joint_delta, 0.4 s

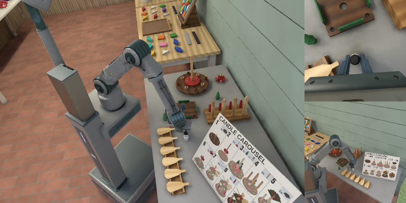R joints 85 43 -3 112 42 42 -144, 172 -432 26, 41 16 -90, 35 -94 0, 26. Torso joints 484. Base. Camera -507 -926 1027, 51 53 -67, 62 -78 -14

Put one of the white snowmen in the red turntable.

R465457499505468531531474 B500500500
